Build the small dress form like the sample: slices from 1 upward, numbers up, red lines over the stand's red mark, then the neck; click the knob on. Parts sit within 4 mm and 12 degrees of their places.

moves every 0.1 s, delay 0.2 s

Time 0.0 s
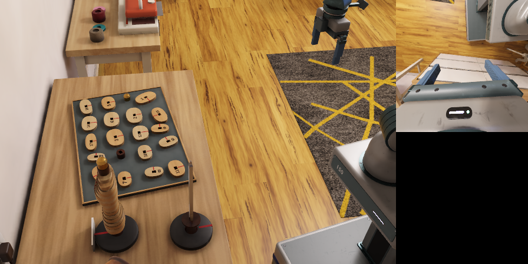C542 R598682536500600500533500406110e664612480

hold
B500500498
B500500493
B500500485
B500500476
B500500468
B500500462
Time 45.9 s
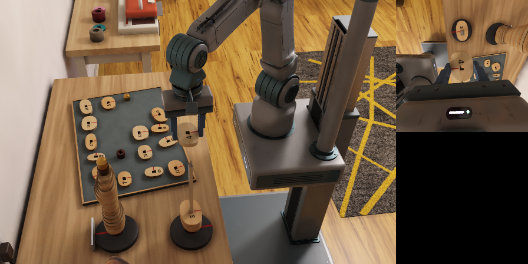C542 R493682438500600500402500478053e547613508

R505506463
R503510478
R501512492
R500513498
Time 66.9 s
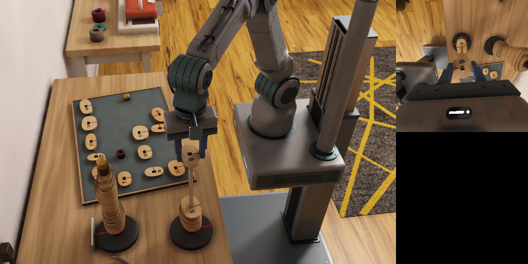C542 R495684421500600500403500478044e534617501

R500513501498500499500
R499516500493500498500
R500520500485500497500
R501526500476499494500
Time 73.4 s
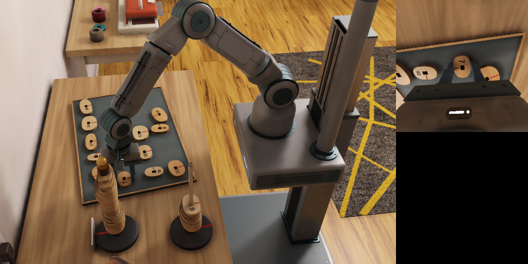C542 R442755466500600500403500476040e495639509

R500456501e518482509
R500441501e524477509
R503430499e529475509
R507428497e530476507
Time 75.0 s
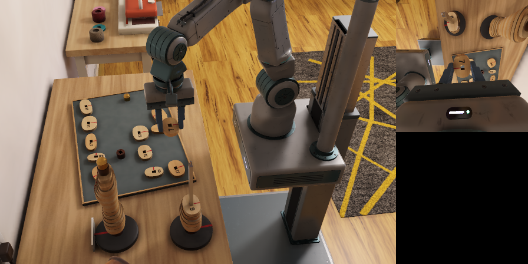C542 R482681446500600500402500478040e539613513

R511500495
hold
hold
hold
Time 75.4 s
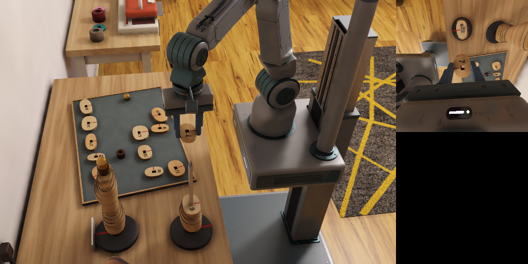C542 R493681441500600500402500479040e544613512

R501500490
R503500477
R504501462
R505502456
R505506463
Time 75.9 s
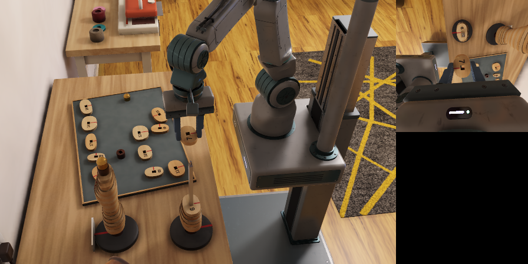C542 R493681437500600500402500479040e541613510

R503509476
R501511489
R500512497499500500500
R500514500498500500500e496501503
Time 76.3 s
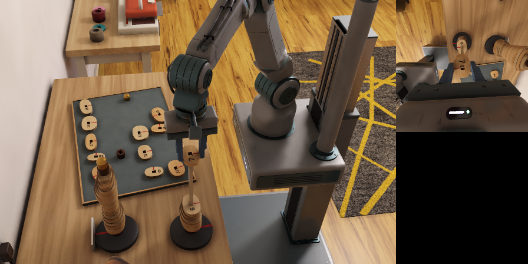C542 R495684422500600501402500479040e532618501

R500514501497500499500e497499506
R499516501491500498500
R500520500484500496500
R502528500472499493500
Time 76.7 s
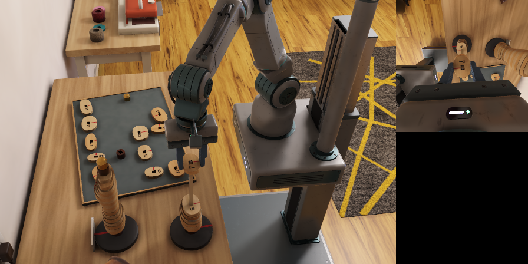C542 R495689421500600498402500479040e531618502

R502535499463499491500
R500542499461500491500
R499548500464501492500e458513536
R499548501474501495500
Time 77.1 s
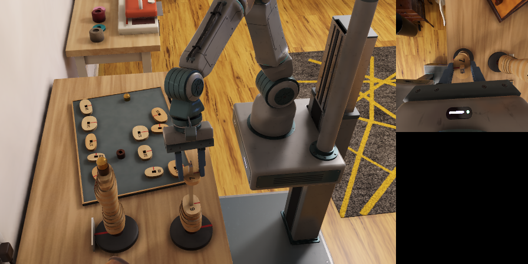C542 R495698421507595471403501478041e534615512

R498541502485501497500
R500531501494500499500
R500522501498500500515
R500512500500500500500
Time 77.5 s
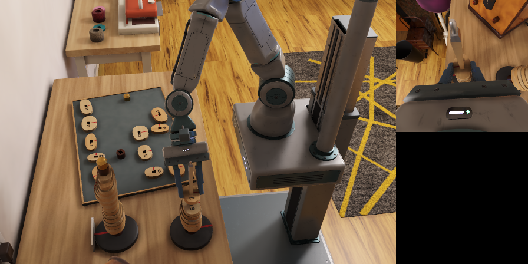C542 R495718420515572432402500479041e515622524

R500504501
hold
hold
R500500499
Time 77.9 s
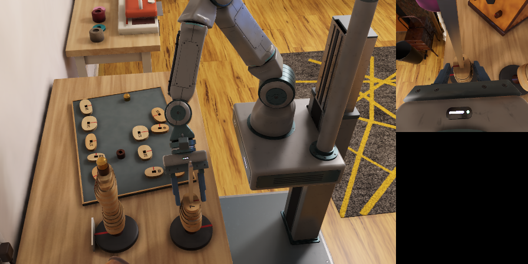C542 R495725421515571431402500479056e508627525

R500500499
hold
hold
R498494508
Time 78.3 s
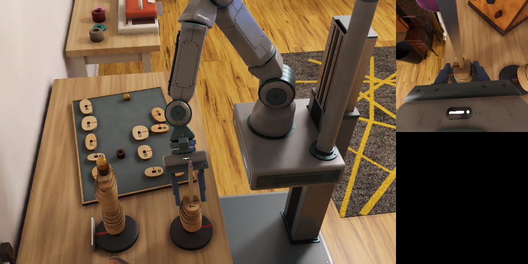C542 R495725420515571431402500479056e508627525

R495488517501499501500
R487486531509495503500
R481489541519490505500
R478498543528480510500e527486475
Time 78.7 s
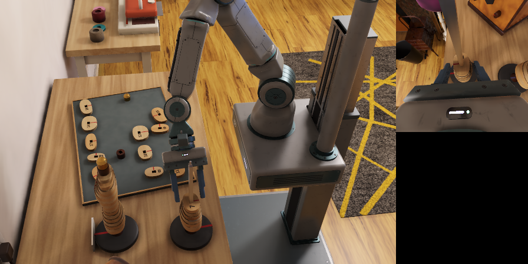C542 R494722424515571431402500478056e512624527

R476508543532471515500
R473516542532464518500
R474519541527461520500
R475522541519457519500
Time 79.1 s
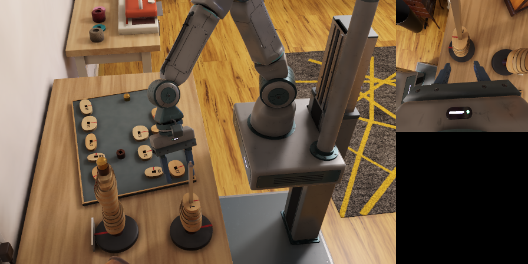C542 R487720438518588457409499459056e522619519

R475524542512454516500
R474527541506452510500e485507512
R475528539503452505500e478511520
R478528536501458502500
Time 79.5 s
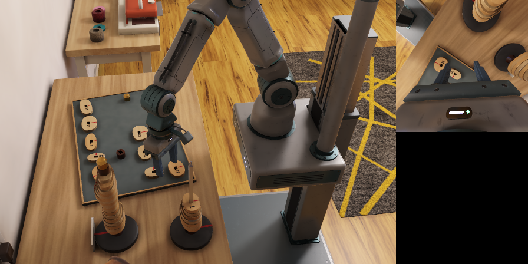C542 R477728455506600495445499416056e520620515

R483526530500465501500
R489522519500477500500
R493517510500488500500
R497509504
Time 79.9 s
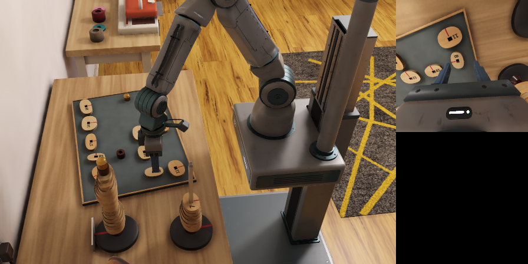C542 R467741472500600500511500401056e511625523

hold
R500500500
hold
R500501500
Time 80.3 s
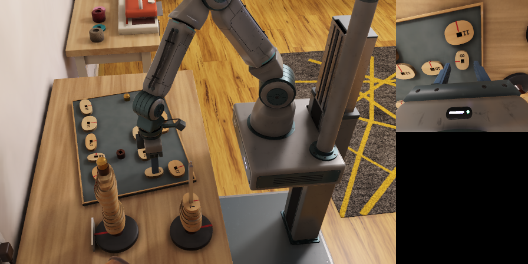C542 R465745475500600500521500402056e508627524

R500507500500501500500
R500514500
R500519500500501500500
R501518500500501500500
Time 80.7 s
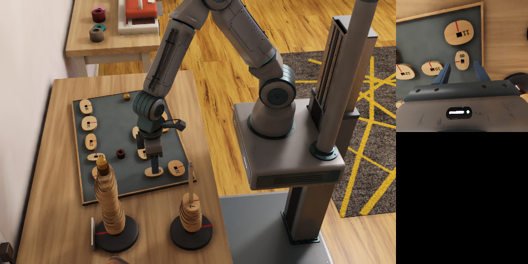C542 R465746475500600500521500402056e507628524

R501514500
R500509500
R500505500
hold
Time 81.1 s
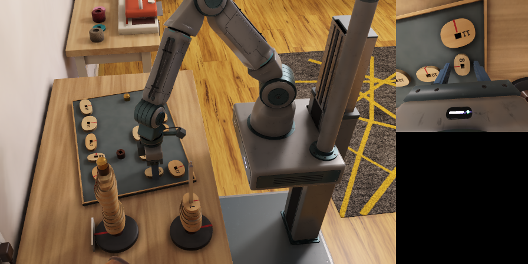C542 R465753474500600500519500402056e503631522

hold
R500499501500500500479
hold
R500500500
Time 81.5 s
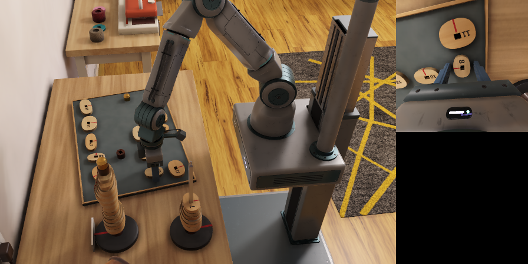C542 R465755474500600500520500402056e502631521

hold
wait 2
R500488500
R500473500500501500500
R503452497500506500500e528480509
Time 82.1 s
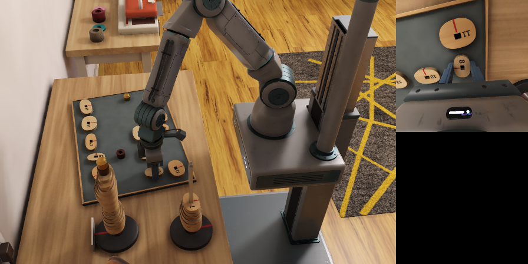C542 R465755475500600500520500402039e502631522

R507438493500512500500e538475506
R511429487501519500500
R515428483501524500500
R518429478500529499500
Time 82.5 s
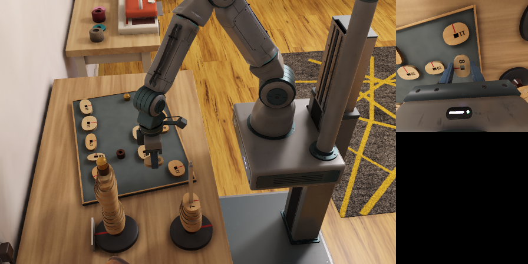C542 R466737473500600500511500401039e513624524

R520431476500533499500
R521433473500537499500
R523436471500540500500
R526443468500544500500
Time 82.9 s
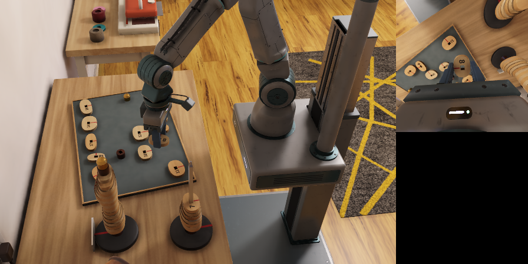C542 R473708465500600500473500404039e532615520

R528453466499547500500
R528471465499546499500
R526487467500542499500
R521497474500531500500
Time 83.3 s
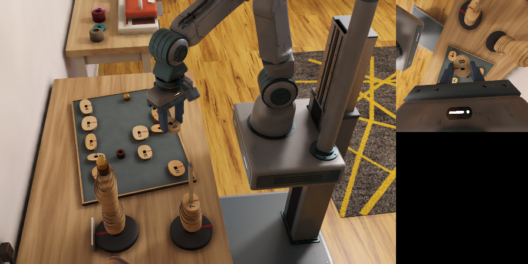C542 R483685452499600500423500436039e542612517

R515500482500519500500
R508500491499508500500
hold
hold
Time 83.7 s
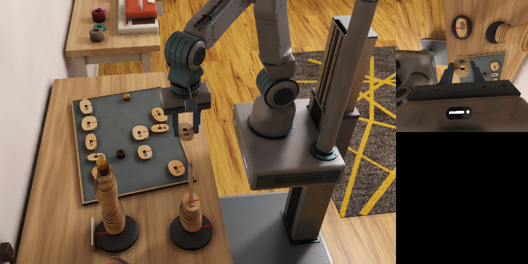C542 R492681441500600501403500477039e542613513

R500500500500500500500
hold
R500500499
R501499491
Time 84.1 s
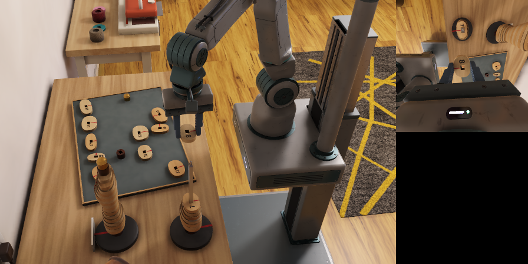C542 R493682440500600500402500479039e542613513

R503499479e482505492
R504501464e472510484
R504502457e469514477
R505505462
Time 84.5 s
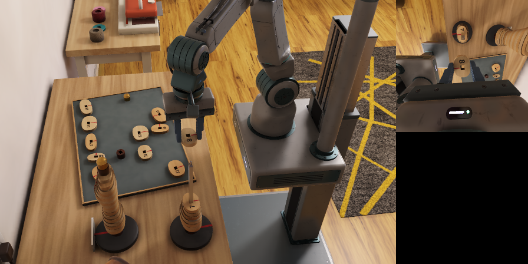C542 R493681437500600500402500479039e539614512

R503508474
R501511489
R500512497
R500513500499500500500
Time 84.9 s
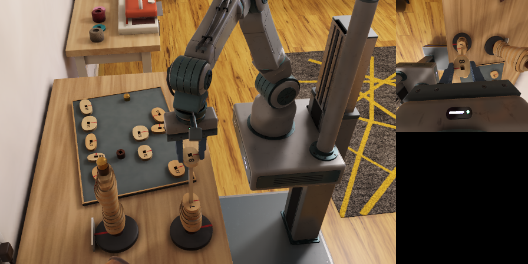C542 R495684421500600501402500479039e529619503

R500513500497500500500
R500516500492500499500
R500519500486500497500
R501525500476500493500
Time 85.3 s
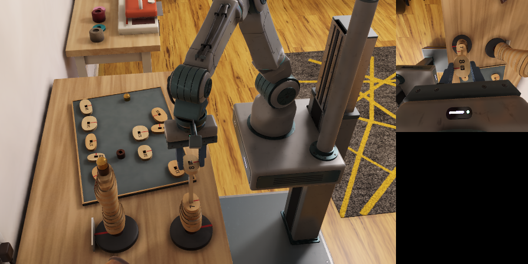C542 R495689421500600497402500479039e528619503

R501530499466499491500
R500540499461500491500e489499540
R499548499462501492500e458514544
R499546500471501494500e444524539
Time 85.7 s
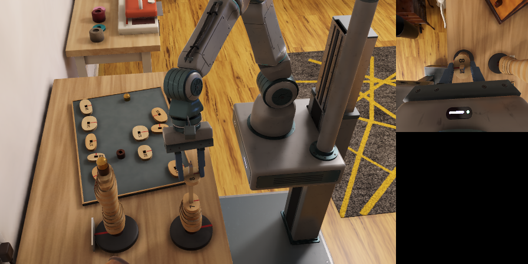C542 R495700420510592461403501478040e531616513

R498538501482501496500
R499528501491500499500
R499519501497500499514
R500510501
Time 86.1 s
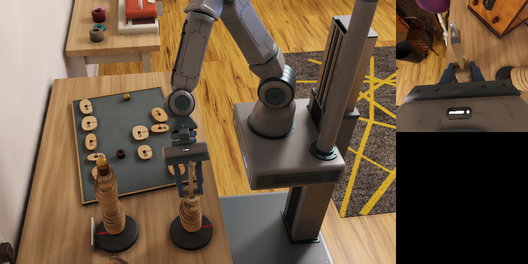C542 R495718420515571432402500479040e513624527

R499504501
hold
hold
R501500500
